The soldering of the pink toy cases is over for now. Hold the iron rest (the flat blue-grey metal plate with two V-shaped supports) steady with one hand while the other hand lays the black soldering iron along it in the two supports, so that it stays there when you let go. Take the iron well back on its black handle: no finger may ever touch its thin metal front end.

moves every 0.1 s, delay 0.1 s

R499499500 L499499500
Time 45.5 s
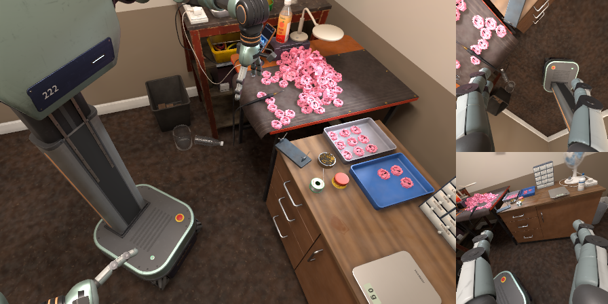C553 R445677287587531540535521409126t500425646i512574647m488574647e331625297 L515645437500600500453500412126t500575645i512426647m488426647e469597501

Lt500502499i500498499m500498499
Lt500510494i500490495m500490495
Lt500519488i500480489m500480489
Lt500523482i500475484m500475484
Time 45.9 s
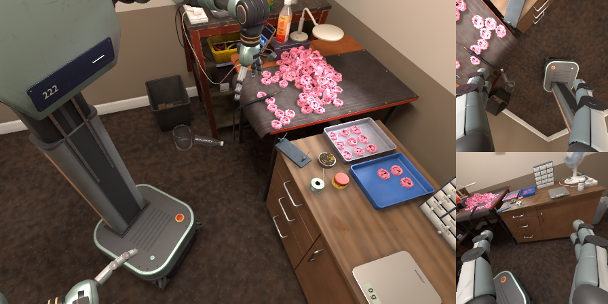C553 R445677287586531540535521409126t500425646i512574647m488574647e331625297 L515645437500600500453500412126t500583641i512418643m488418643e469598501

Lt500519485i500480486m500480486
Lt500511490
hold
hold
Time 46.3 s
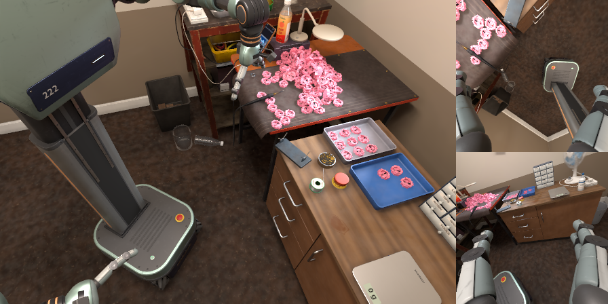C553 R445677287586531540535521409126t500425646i512574647m488574647e331625297 L515645437500600500453500412126t500601626i512399630m488399630e469598501

L500500501500501500500t500499501i500500499m500500499
L505504500501507499500t500491508i500510506m500510506
L510508498502514498500t500488510i500513508m500513508
L513509496503518497500t500488510i500512508m500512508
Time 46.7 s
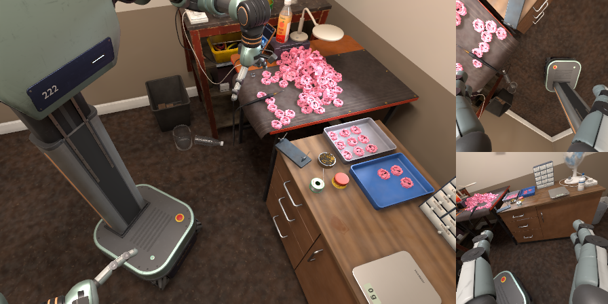C553 R445677287587531540535521409126t500425646i512574647m488574647e331624297 L516647437501600501447501415126t500598630i512403632m488403632e469601499

L514510496503518497500t500495503i500503502m500503502
L513510497503518497500t500497502i500504503m500504503
L513510497503518498500t500495503i500505503m500505503
L513509497503517498500t500489506i500510505m500510505
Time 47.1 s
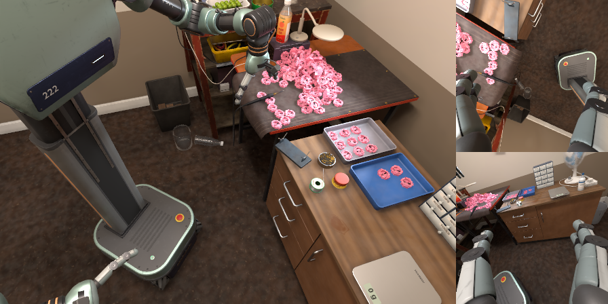C553 R445677286586531540535521409126t500425646i512574647m488574647e331624297 L523651435505600504426507433126t500589636i512411637m488411637e467616488

L513510497503518497500t500501500i500502501m500502501
L513510498503518497500t500502499i500498499m500498499
L513510497503518497500
L513509497503517497500
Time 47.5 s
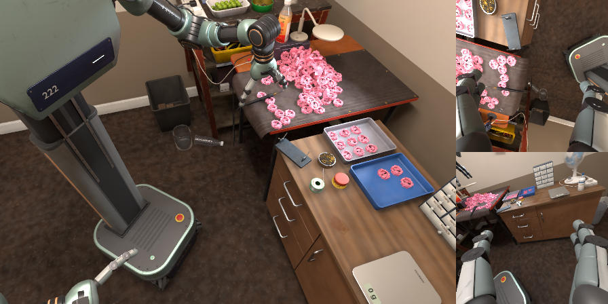C553 R445677287586531540535521409126t500425646i512574647m488574647e331624297 L529656434509599507412511455126t500587638i512415639m488415639e467624480

L514509497503517497500
L514510498503518497500
L513510498503518497500
L513510497503518497500
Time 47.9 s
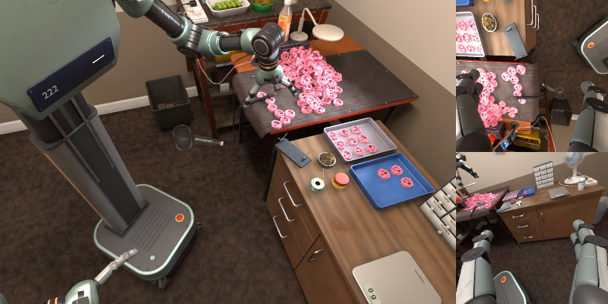C553 R445677286586531540535521409126t500425646i512574647m488574647e331624297 L536661433515599508403516480126t500588637i512413639m488413639e466628473

L513509497503517497500
L513509498503517498500
L513510498503518498500
L514510498503518497500
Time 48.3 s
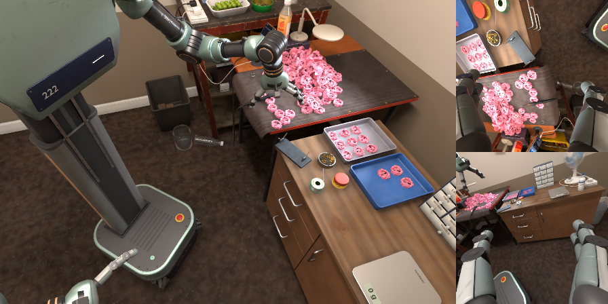C553 R445677287587531540535521409126t500425646i512574647m488574647e331624297 L542665431520598508402520507126t500588637i512413639m488413639e466631469

L514509498503517497500
L513509497502517498500
L513510497502518497500
L513510498503517497500
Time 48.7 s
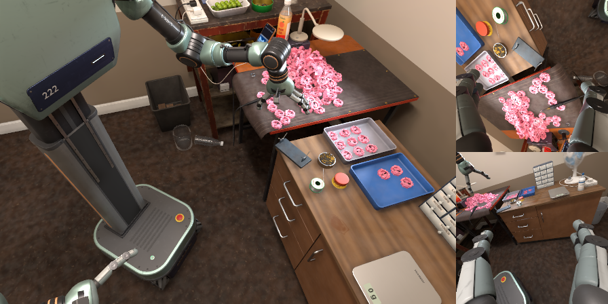C553 R445677287587531540535521409126t500425646i512574647m488574647e331624297 L548670430525597506408522533126t500588637i512413639m488413639e466632466

L513510498503518497500
L514509497503518497500
L514510498503518498500
L513510498502517498500
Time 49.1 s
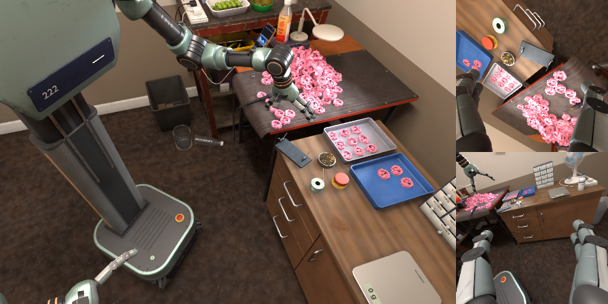C553 R445677287587531540535521409126t500425646i512574647m488574647e331624297 L555675429530595503421523557126t500588637i512413639m488413639e467633463

L513509498502517497500
L513509498503517497500
R499499501 L513509498503516498500
L508505498502511498500
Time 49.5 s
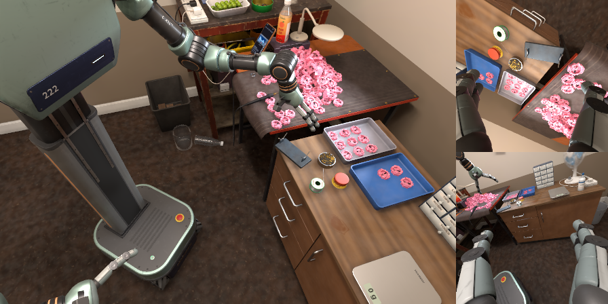C553 R445677287587531540535521409126t500425646i512574647m488574647e331624297 L561679428533594498439523576126t500588637i512413639m488413639e469633461

L502501500
hold
hold
hold
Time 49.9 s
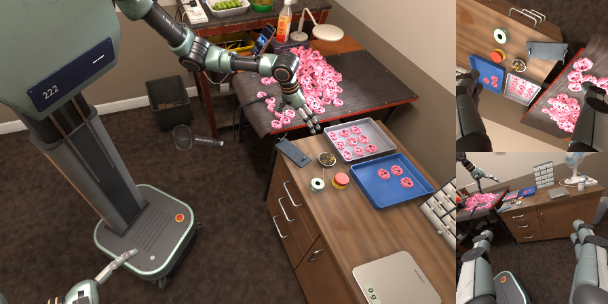C553 R445677287587531540535521409126t500425646i512574647m488574647e331624297 L562680427534594497445522580126t500588637i512413639m488413639e469633460

hold
hold
hold
hold
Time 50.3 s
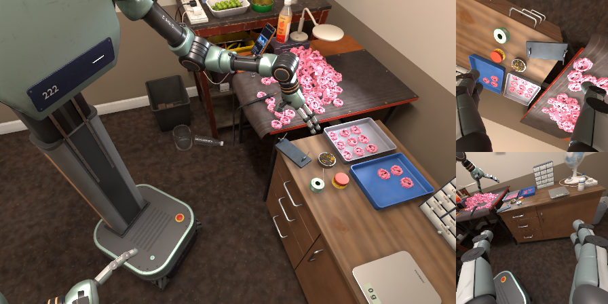C553 R445677287586531540535521409126t500425646i512574647m488574647e331624297 L562680427534594497445522580126t500588637i512413639m488413639e469633460

R499501501 L498500501
R499507500e501508500 L498506501e500507500
R499514500e500516499 L499514500e501516500
R500520501e500522500 L500521500e501521499
